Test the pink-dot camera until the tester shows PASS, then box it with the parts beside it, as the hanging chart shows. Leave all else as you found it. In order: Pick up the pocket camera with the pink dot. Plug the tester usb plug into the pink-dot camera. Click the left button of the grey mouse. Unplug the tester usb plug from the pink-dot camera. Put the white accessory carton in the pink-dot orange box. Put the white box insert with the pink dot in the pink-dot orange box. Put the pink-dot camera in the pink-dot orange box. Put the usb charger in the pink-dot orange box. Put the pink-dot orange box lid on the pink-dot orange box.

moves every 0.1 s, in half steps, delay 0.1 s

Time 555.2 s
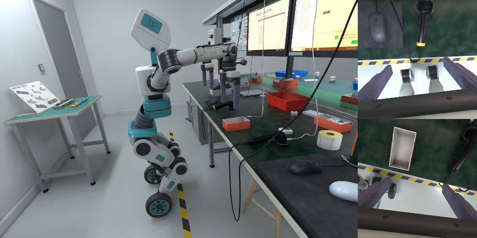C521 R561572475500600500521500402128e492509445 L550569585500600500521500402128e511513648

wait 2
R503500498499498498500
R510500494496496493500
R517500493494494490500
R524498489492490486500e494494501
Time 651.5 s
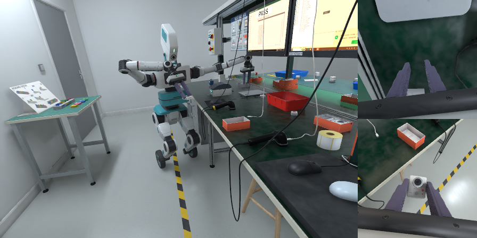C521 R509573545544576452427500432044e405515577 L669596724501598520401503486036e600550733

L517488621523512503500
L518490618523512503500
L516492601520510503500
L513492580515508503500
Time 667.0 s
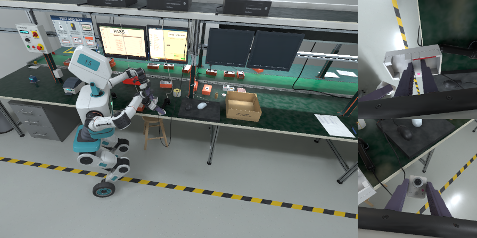C540 R473733548555576535554500416044e424675451 L448731585534593488510509599018e391700652

L473512521492444521500e494476500
L474510519494444520500e490466501
L476510521495442518500e493472498
L476510521497440517500e492472500
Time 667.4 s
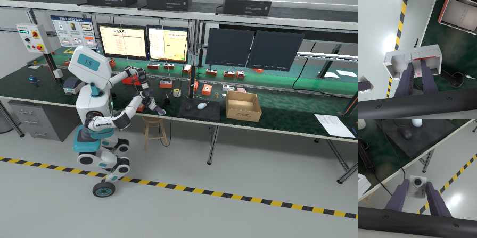C540 R473733548555576535554500416044e424675451 L442733589523597495466512593018e390696652

L477510519497440517500e493474498
L480510517495442515500e494482500
L481510515497442514500e490478501
L483508514497440514500e492478500
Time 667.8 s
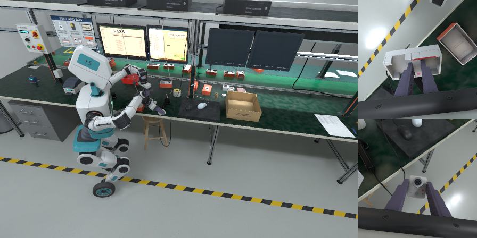C540 R473732548555576535554500416044e424675451 L438736593511599501427508568018e388691652

L484508512498440513500e496488498
L486510514501440513500e499494499
L486510514503440511500e500494497
L486508514505440511500
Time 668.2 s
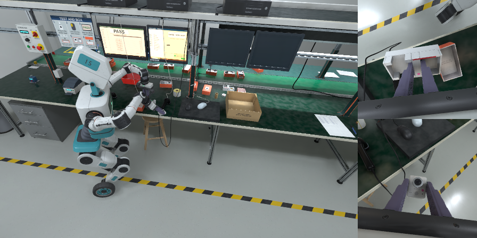C540 R473733548555576535554500416044e424675451 L434738596501600503404500528018e387687651

L483510517505440511500e496484496
L484512518505440511500e490476498
L485512519508440511500e493484498
L485512519508442511500e499494499
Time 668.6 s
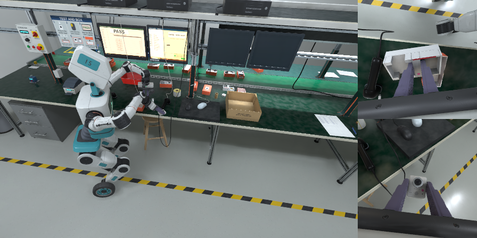C540 R473732548555576535554500416044e424675451 L431740600490599505402491482018e386684651

L483514519510442513500e499500501
L483514522510440513500e497500503
L482516525512442513500
L482516525514442514500
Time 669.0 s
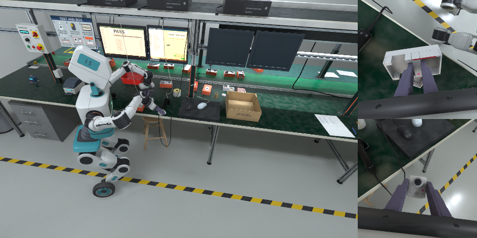C540 R473733548555576535554500416044e424675451 L427743605478597505421486440018e386683651

L484518524515442513500
L482518525518444513500
L482516525521446513500e500494497
L485514522521448513500e499478490
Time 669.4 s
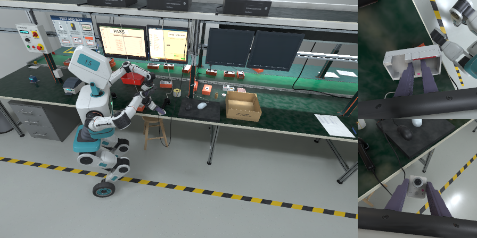C540 R473733548555576535554500416044e424675451 L423747610466594505456489411018e386685652

L487512518518458510500e499480490
L490510515514468509500e500492494
L493506510508478506500
L497502506506488503500
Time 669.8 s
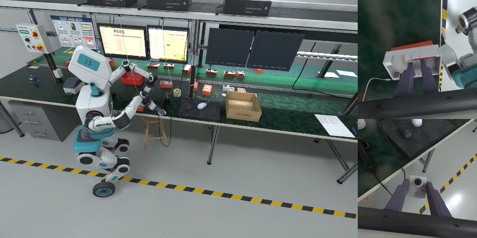C540 R473733548555576535554500416044e424675451 L420749614457590505485498401018e386682650

hold
hold
L490502501497500497500
L477504502497500494500
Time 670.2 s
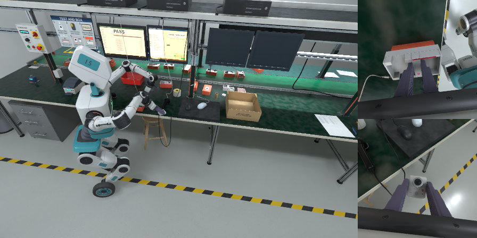C540 R473733548555576535554500416044e424675451 L420750615456590505488500401018e386682650

L467506506495500491500
L465508506493500493500
L473510504494500494500
L486512503
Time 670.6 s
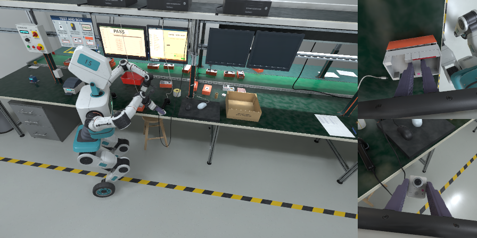C540 R473732548555576535554500416044e424675451 L413751616462592501488497401018e378682657

L494508500
hold
L500500500
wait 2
L500502500
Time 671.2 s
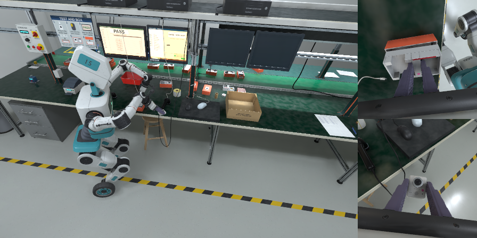C540 R473733548555576535554500416044e424675451 L412753616462593501488496401018e376683659

L500506500
L500506500
L500506500
L497504503
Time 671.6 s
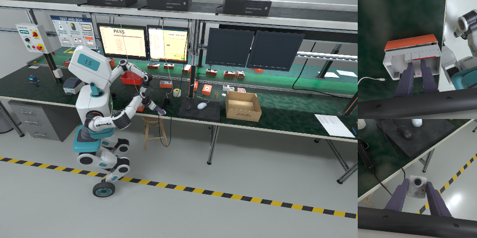C540 R473733548555576535554500416044e424675451 L412754616462593501488496401018e376684659

L497502506
L498504504501500501500
L500508500504500504500
L501510499504500507500
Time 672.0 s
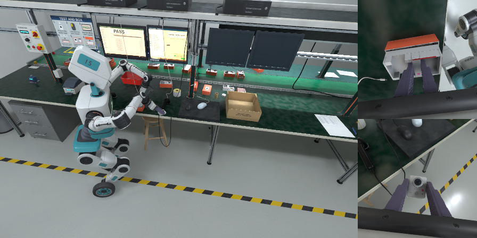C540 R473732548555576535554500416044e424675451 L411755617461592502488497401018e376684659

L501510499503500506500
L500510500504500504500
L500510500504500504500
L501510499
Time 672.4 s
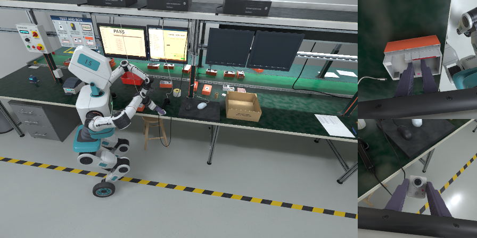C540 R473733548555576535554500416044e424675451 L412757616458590505488499401018e380685657

L500510500501500501500
L500510500
L500512500
L500512500
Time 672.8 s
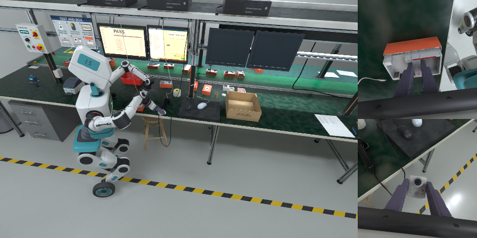C540 R473733548555576535554500416044e424675451 L412759616456590505488500401018e381686656

L500512500
L500510500
L500508500e503498497
L500508500e503498497
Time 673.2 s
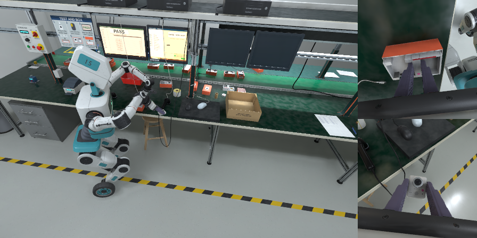C540 R473733548555576535554500416044e424675451 L412762616456590505488500401018e382687656

L500508500e501500499
L500510500
L500508500
L500510500
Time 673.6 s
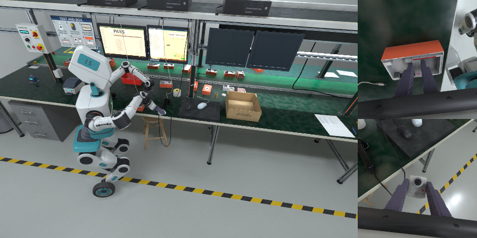C540 R473733548555576535554500416044e424675451 L412764616456590505488500401018e382687656

L500510500
L500510500
L500508500
L500506500
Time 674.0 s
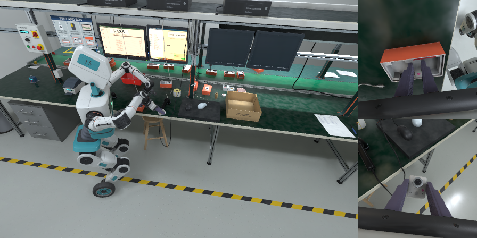C540 R473733548555576535554500416044e424675451 L412766616456590505488500401018e382688656

hold
hold
L500500500
hold
hold
hold
L500500500500500500510
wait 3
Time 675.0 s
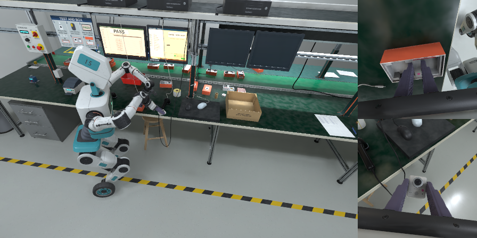C540 R473733548555576535554500416044e424675451 L412766616456590505488500401018e382688656

hold
hold
R494502506500498500500
R484506521499494501500
R468512542499486501500
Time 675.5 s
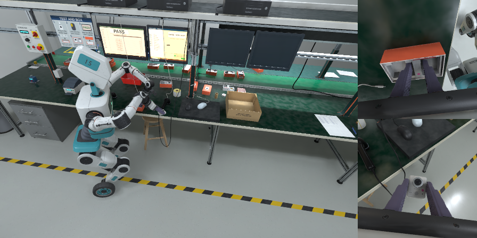C540 R473733549554576535555500416044e424675451 L412766616456590505488500401028e382688656

R452518563497478503500
R439522578497474503500 L500494500
R432524590497470503500e517494561 L500478500
R427522595500468503500e516496565 L503458503
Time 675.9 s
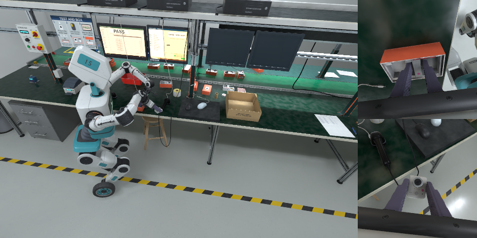C540 R463736561548578541566499425044e427674459 L412765616456590505488500401028e382688656

R426518596500466503500 L513440507500500497500
R424516597500466503500 L531434518499500493500
R424514597501466501500 L561448535497500486500
R426516596503468500500 L587466550498500480500e506492492
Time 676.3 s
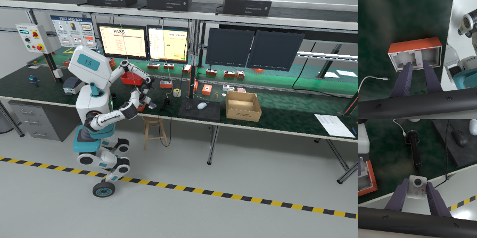C540 R447741583534579550583500444044e431675475 L415754618459591505488500401028e380684656

R426520596503468500500 L596478554498500477500e513494488
R426526593503468500500 L595488553499500479500e514498486
R427532592504468499500 L584498547500500480500
R433534586506470497500 L566502537500502483500
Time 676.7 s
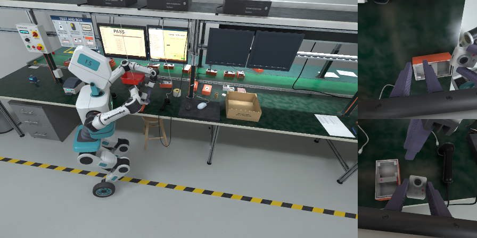C540 R430746604521579558594500466044e432678493 L435748629473596502489499401028e383683653

R442530575507474499500e493528562 L543504525500502489500
R453524558506480500500 L525502515502500493500
R469516538503486500500 L511502506502500496500
R484508521501492499500
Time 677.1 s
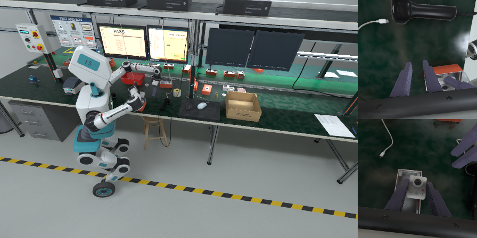C540 R417752621509577564599500485044e431685507 L445748635481598502488500401028e385684652

R494504508
hold
hold
hold
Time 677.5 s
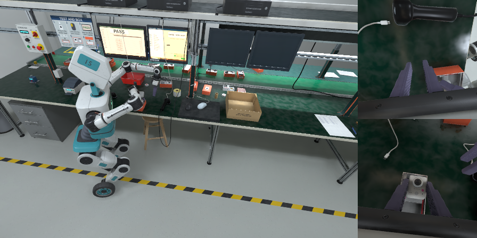C540 R415754623507576564599500489044e431686510 L446748635482598503488500401028e385684652

hold
R501500501
R500502503
hold
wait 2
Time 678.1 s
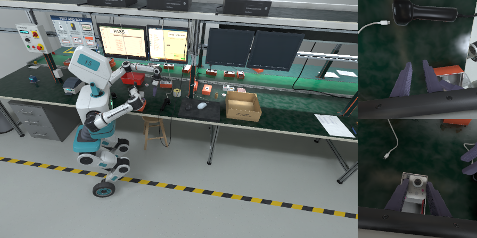C540 R415754624508576564599500489044e431686510 L446748635482598503488500401028e385684652

R499502501
hold
R498504504
R498506507
R497508508
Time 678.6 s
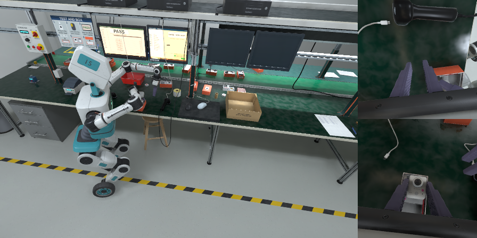C540 R415755625507576564599500489044e430687511 L446748635482598503488500401028e385684652

R497508506
R497508506
R498508507
R497508508
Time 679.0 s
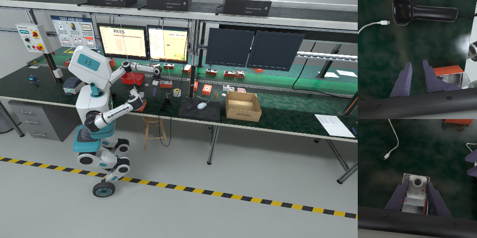C540 R414757626507576564599500488044e430688512 L446748635482598503488500401028e385684652

R497508506
R499508501501502501500
R500508500
R500508500
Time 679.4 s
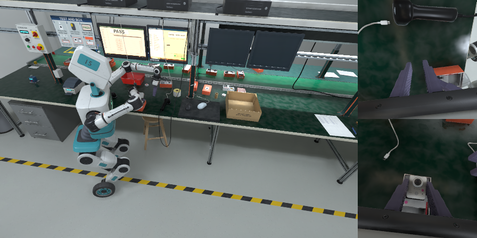C540 R414758627508576565599501488044e430689514 L446748635482598503488500401028e385684652

R500508500
R500508500
R500506500
R500506500
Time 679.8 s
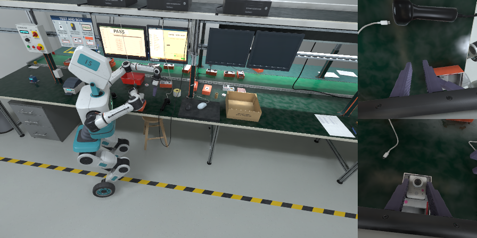C540 R414760627508576565599501488044e430690514 L446748635482598503488500401028e385684652

R500508500
R500508500
R500508500
R500510500
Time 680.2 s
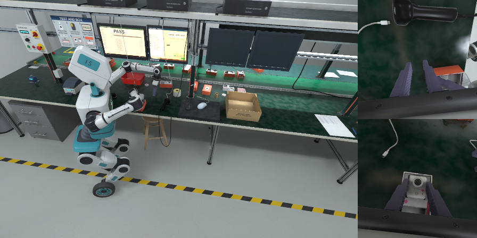C540 R414762627508576565599501488044e430690514 L446748635482598503488500401028e385684652

R500510500
R500510500
R500508500
hold
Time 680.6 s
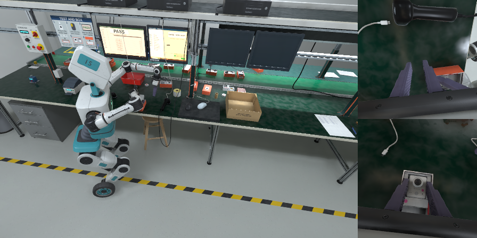C540 R414764627507576565599501488044e430692515 L446748635482598503488500401028e385684652

hold
R499500499500500500510 L487486495501510499500
R500500500500500500504 L470468492504522496500
L451446486509536492500e451464522
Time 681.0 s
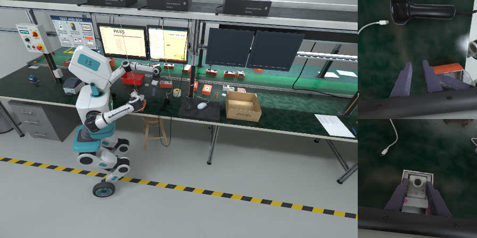C540 R414764627508576565599501488044e430692515 L444746635483598504483501402028e384684653

R500500500 L434434480511546492500e443458521
L422436464510546496500e444466520
R500496500 L412448449507540499500e454474513
R500478500 L408460433504532502500e462476506
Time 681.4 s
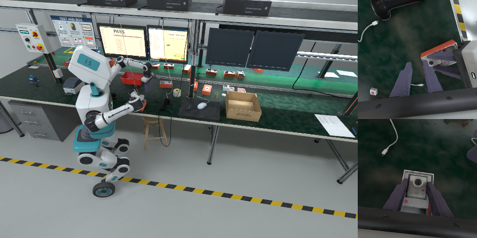C540 R414764627507576565599501488048e430692515 L429733629492598516453510413028e372676657

R501460499499502501500 L407468426500526503500e470476501
R511456492494508511500 L405474422497522506500e479476495
R526462484490518524500 L401476417497522508500e486472488
R559482466481528541500 L386482401494528514500e493468479
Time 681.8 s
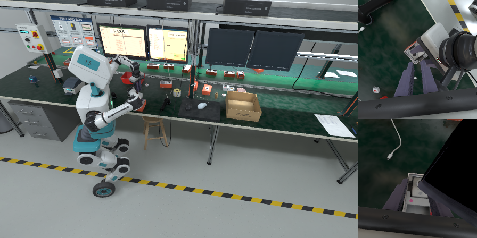C540 R410757625507576565599503486048e430688513 L412725615499598520439516423012e365671658

R501500501500500500500 L504500502500500500500e500500500
R505502526 L518508519
hold
hold
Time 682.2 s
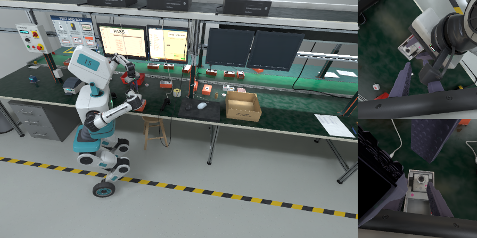C540 R411755623508572569599503486048e430684508 L408724614500597524437518425028e363668657

hold
hold
hold
hold
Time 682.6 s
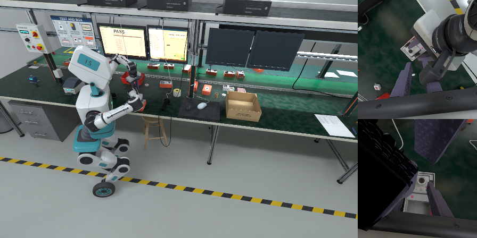C540 R410756623504574567599507487048e431687508 L409724614499597523436517425027e364669658

hold
hold
L504494499
R493498504 L497482508e476490504
R503496489 L491474517e463484505
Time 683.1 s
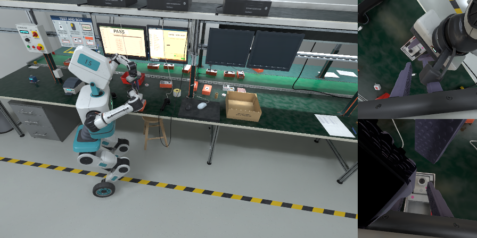C540 R410755623503574567599507487048e431687509 L408723615499597522436517425028e363669658

R516490468492502494500 L487468521e466492508
R517476440486502494500 L488478517e477500508
R500466417480500494500 L494486511500500500500
R478458402475500494500 L497494506
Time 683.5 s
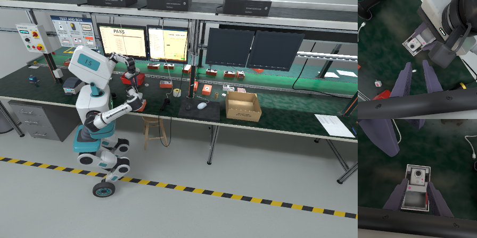C540 R412752613506579561599503486048e431682504 L406718619500598521437516424028e357667659

R461454393470500495500
R456456390472498499500
R460456389477498508500 L500500497
R471458386480498514500e499484418 L497506486500506503500
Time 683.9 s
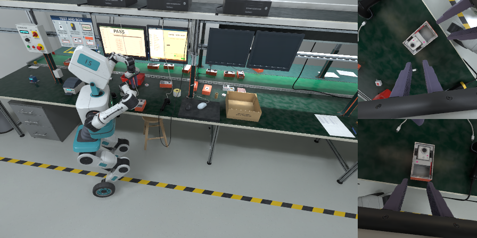C540 R404742590508589545599498487048e428671493 L405718619500598521437516424028e356667660

R480460384484498515500e498492408 L492514469501514504500
R491462381484500510500 L488524447501522507500
R505466378484500504500 L485530429498528510500
R518470380484498498500 L483536419498532513500
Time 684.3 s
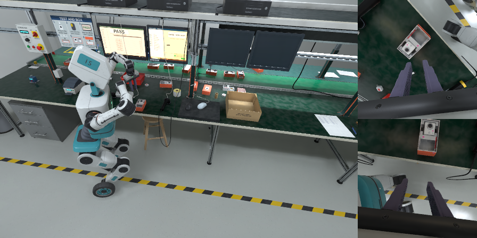C540 R401733565501594535599504487048e427668473 L404721611499598522427514433028e359666657

R524474383486498494500e475510405 L481538413498536513500e552482456
R522476396489498494500e471508415 L481540410498536513500e552482450
R519480413489498494500e475512433 L482538415497534511500e555488447
R514488439492500497500e484510457 L483532427497530511500e549496453
